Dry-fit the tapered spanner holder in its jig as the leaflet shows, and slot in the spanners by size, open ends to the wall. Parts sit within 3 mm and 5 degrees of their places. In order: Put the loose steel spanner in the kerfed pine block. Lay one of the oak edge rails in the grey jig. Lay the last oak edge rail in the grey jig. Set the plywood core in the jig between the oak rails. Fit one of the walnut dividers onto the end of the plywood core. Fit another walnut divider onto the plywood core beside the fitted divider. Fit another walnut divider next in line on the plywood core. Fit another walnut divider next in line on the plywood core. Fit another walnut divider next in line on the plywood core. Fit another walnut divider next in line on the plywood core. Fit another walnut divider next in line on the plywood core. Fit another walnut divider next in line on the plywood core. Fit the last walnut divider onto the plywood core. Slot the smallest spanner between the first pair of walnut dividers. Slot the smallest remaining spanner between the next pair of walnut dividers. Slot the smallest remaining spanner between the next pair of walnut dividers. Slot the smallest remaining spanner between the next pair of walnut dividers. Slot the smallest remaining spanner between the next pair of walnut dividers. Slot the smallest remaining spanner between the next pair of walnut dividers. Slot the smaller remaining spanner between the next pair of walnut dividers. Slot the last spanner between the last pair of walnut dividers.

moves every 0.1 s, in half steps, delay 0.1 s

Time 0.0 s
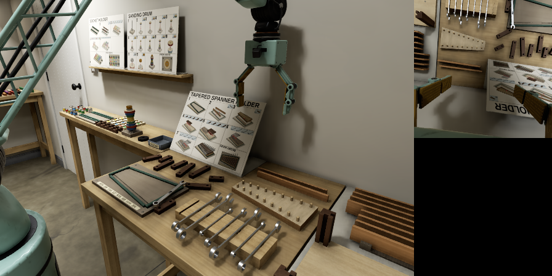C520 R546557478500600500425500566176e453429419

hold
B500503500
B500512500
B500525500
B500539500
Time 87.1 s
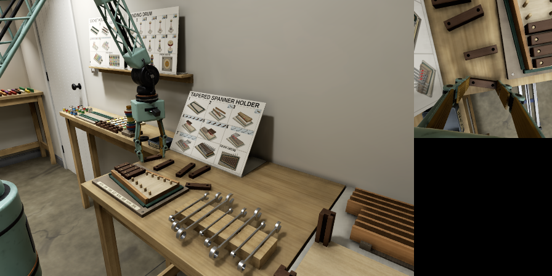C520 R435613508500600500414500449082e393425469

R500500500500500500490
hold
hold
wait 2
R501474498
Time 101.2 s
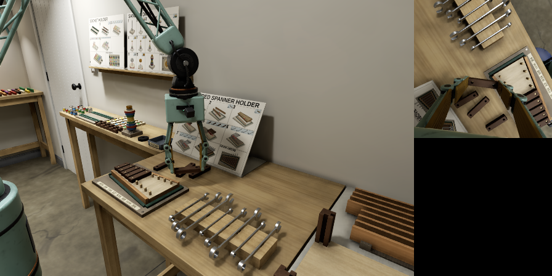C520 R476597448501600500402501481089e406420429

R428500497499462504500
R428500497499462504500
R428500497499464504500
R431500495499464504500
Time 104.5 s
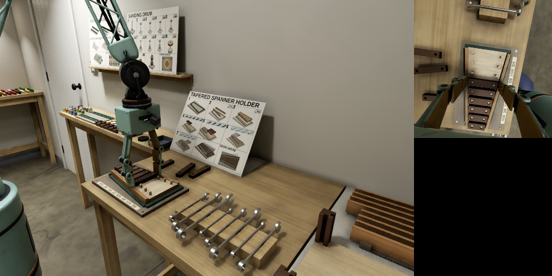C520 R441605447500600499434500425099e393413430

R502446509
R509444544500498500500
R518466584500498500506
R526486609499496502500
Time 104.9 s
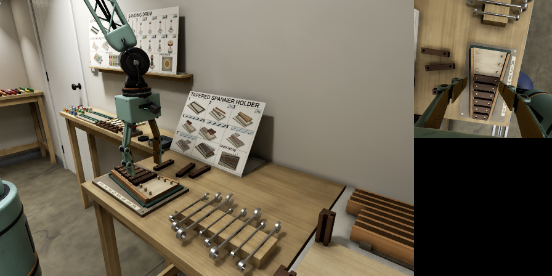C520 R442596452501600499435500424099e386410429

R524494615
R527502620504496501500
R526508617504494501500
R521526603
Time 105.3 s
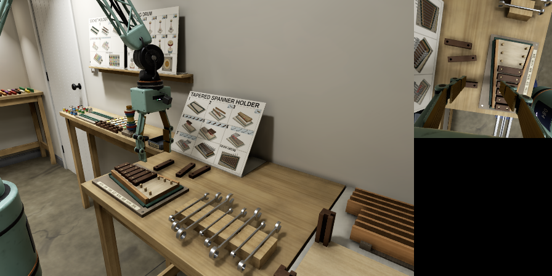C520 R447594476500600498437498423105e388413441

R519550588506496500500
R512556555
R506546524
R499526504
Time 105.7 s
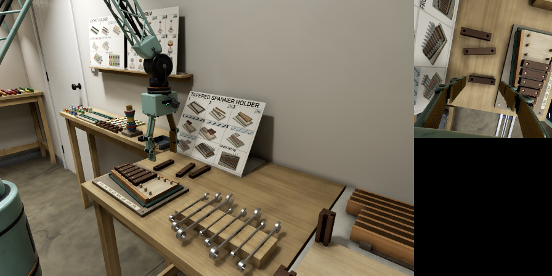C520 R451603491499600498439498421105e395420454

hold
hold
hold
R501514502
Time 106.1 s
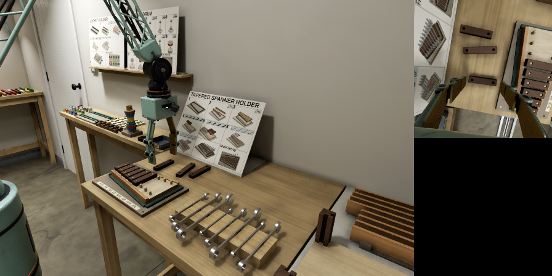C520 R450605491500600500439500421105e397422455

R499528502
R499538502
R500536500
R500522500
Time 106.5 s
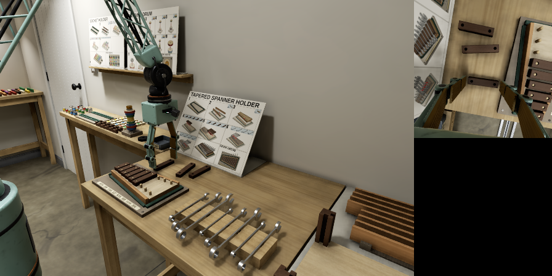C520 R450611491500600500439500421105e401424457

hold
hold
R500500500501500498460
R500500500500500500460
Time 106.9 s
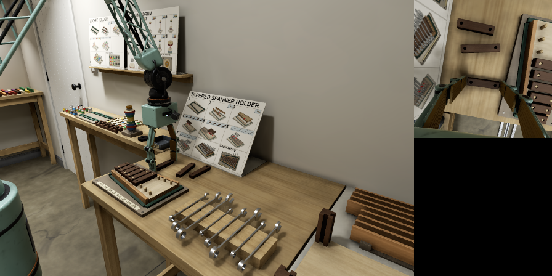C520 R450613491500600500439500421105e402425458

R500500500500500500460
R502500501500502500460
R500500500500500500490
R500500500500500500490
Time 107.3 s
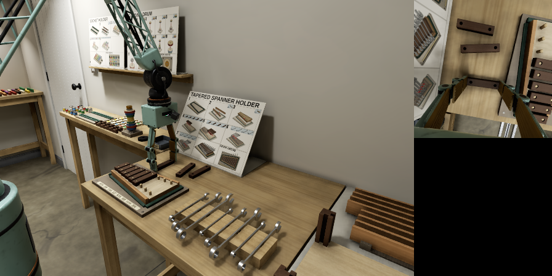C520 R450613491500600500438500421096e402425458

R500500500500500500490
hold
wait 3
R501478498
R500454494
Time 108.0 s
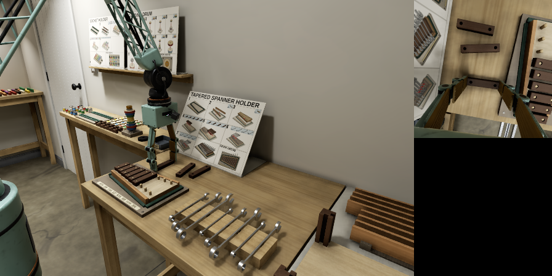C520 R450613491500600500438500421096e402425458

R498430477
R496428455
R493444429499502502500
R493468411499504502500
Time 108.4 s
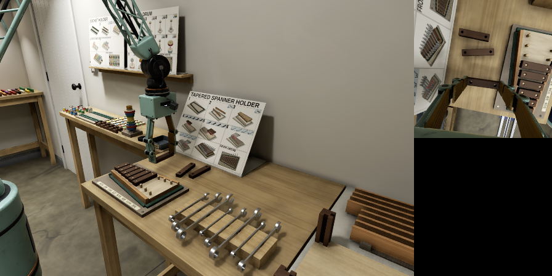C520 R450601486501600501438501421096e394418450

R495492399498504501500
R491498396496504501500
R491502396496504501500
R491500396496504501500
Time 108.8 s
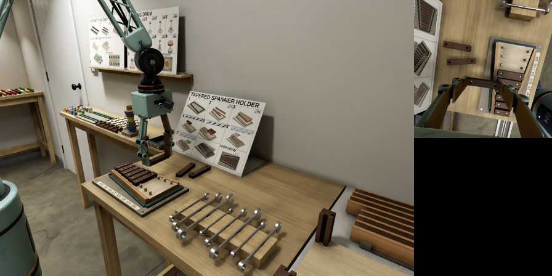C520 R449597467501600503436502423096e390413437

R492504400496504501500
R492506409494504500500
R493514434
R496518463
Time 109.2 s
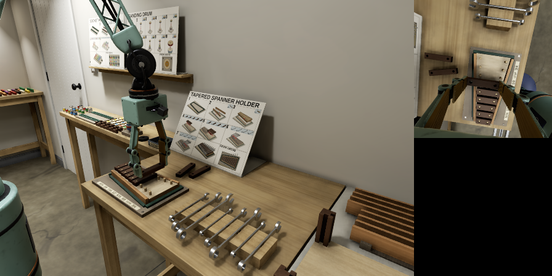C520 R447597447500600503434502425096e390411426

R500514485
hold
hold
hold
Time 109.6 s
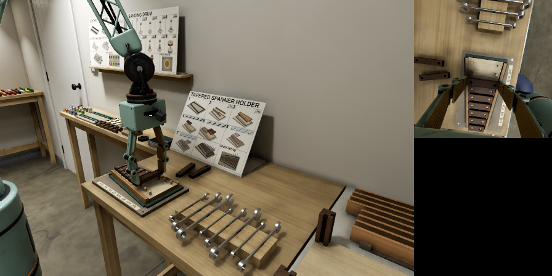C520 R447600442500600500434500425096e392412426

R500502500
R499506502
R500510500
R500512500
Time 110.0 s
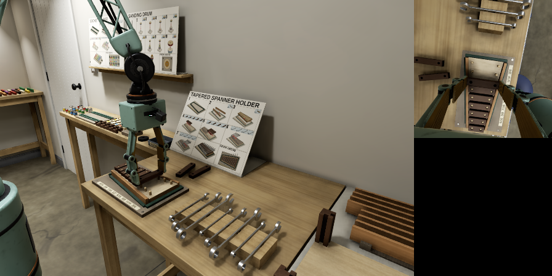C520 R447600442500600500434500425096e392412426

R500514500
R500516500
R500516500
R500514500
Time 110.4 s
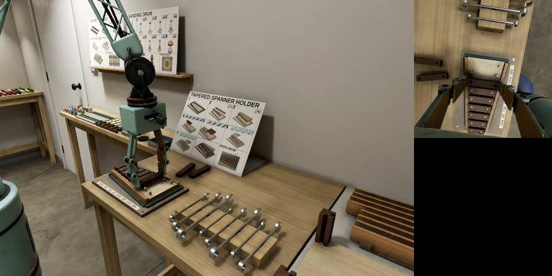C520 R447603442500600500434500425096e395413427

hold
R500502500
hold
hold
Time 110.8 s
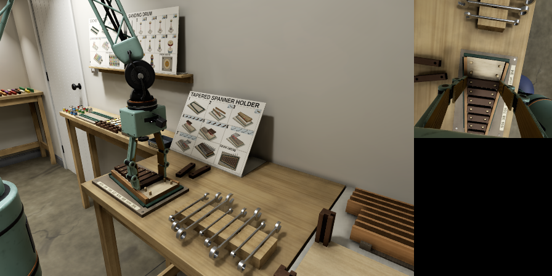C520 R446605442500600500434500425096e396414427

R500502500500500500510
hold
hold
hold
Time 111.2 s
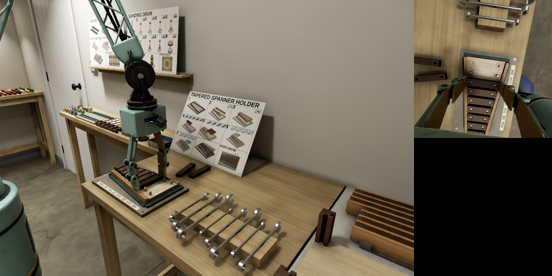C520 R446605442500600500434500425104e396414427

hold
hold
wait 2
R500474500
R505450504
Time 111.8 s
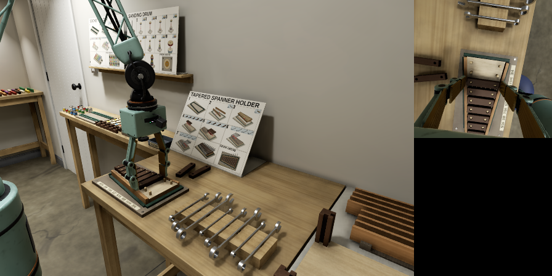C520 R446605442500600500434500425107e397414427

R529444524
R561464548500500500514
R584484565
R587494568
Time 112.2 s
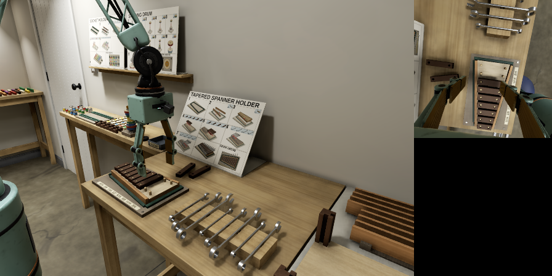C520 R454595448501600500434500425107e391411427

R590502571
R589504570
R589504570502500499500
R587510570
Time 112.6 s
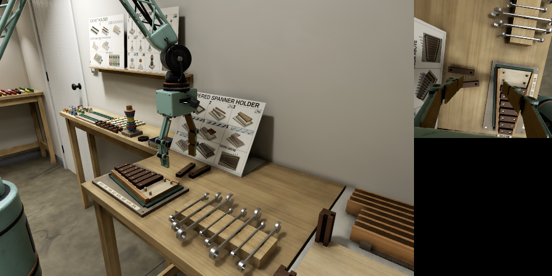C520 R472594462499600499434499425120e401418435

R580530564
R565550551
R540556530
R517544513
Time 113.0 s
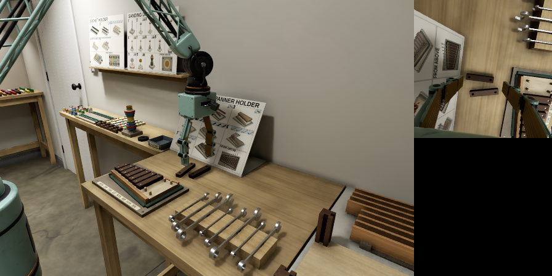C520 R487601474498600499434498425120e414428443

R503524503
R499510502
hold
hold
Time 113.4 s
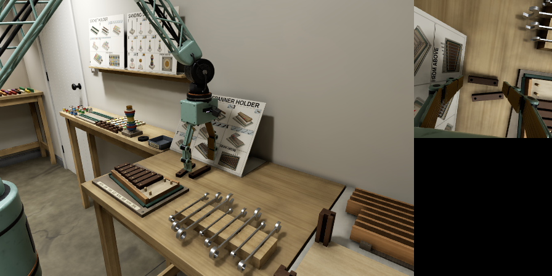C520 R488606475500600500434500425120e418431445

R500514500
R498528499
R500538500
R500534500
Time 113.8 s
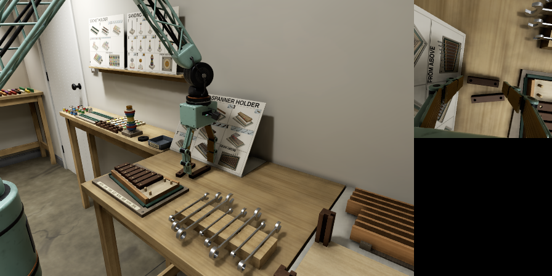C520 R488609475500600500434500425120e419432446

R500522500
hold
hold
R500500500501500498460
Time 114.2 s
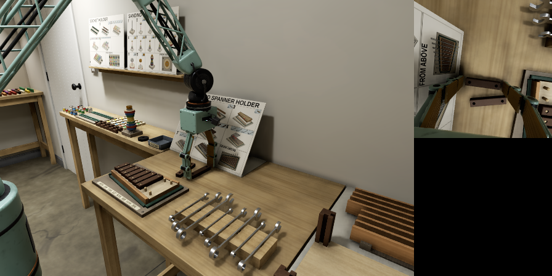C520 R488613475500600500434500425121e422435447

R500500500500500500460
R500500500500500500460
R500500500500500500460
R500500500500500500460
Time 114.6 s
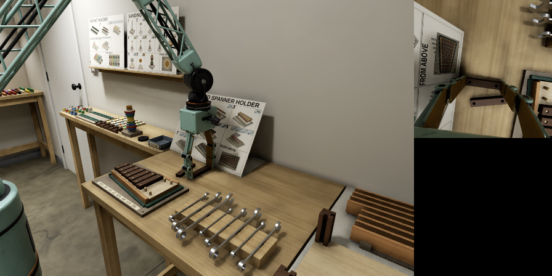C520 R488613475500600500434500425103e422435447

R500500500500500500490
R500500500500500500490
R500500500500500500490
hold
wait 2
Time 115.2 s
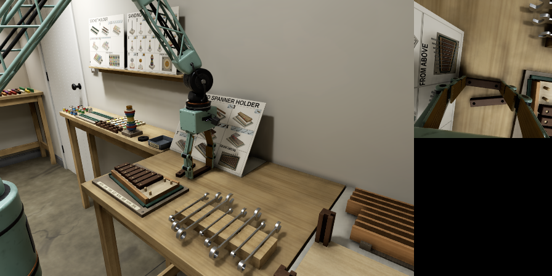C520 R488613475500600500434500425103e422435447

hold
R499476498
R493452494
R479428480
R466426464
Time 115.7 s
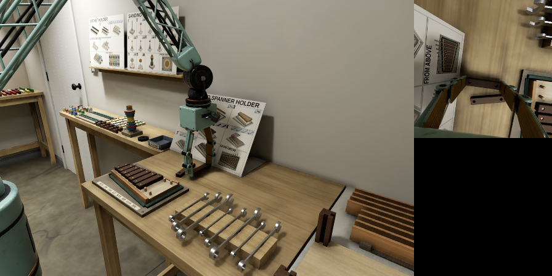C520 R488609474501600500434501425103e419432445

R447444444
R434472430
R428494424
R426498422
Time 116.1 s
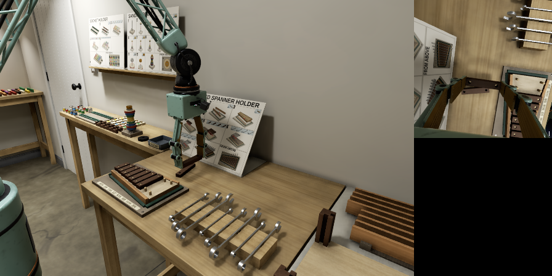C520 R478597464502600501434502425103e406421437

R426500422
R426502423
R427502426
R434506432
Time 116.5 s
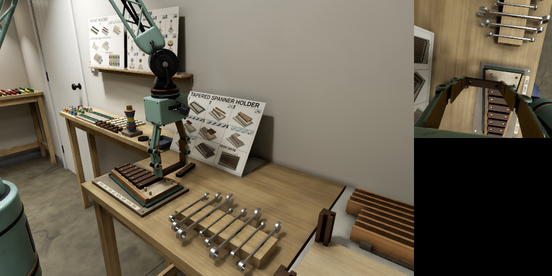C520 R463597448502600502434503425103e398415428

R454512450
R473518472
R491514489
hold
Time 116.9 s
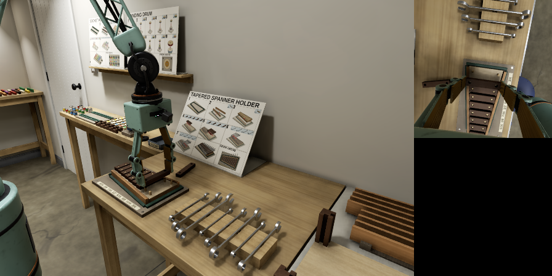C520 R452599438501600502434502425103e394412422

hold
hold
R500504500
R500508500
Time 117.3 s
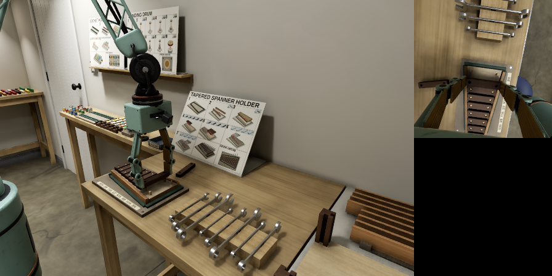C520 R452600437500600500434500425103e395413423

R500512500
R500512500
R500514500
R500514500
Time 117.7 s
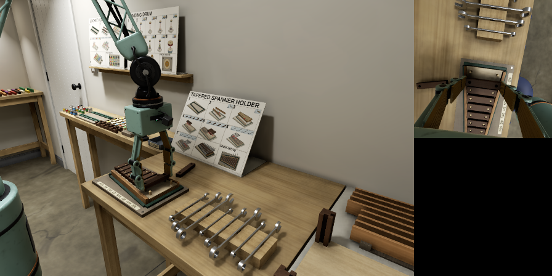C520 R452602437500600500434500425103e397414423

R500514500
R500512500
R500508500
hold
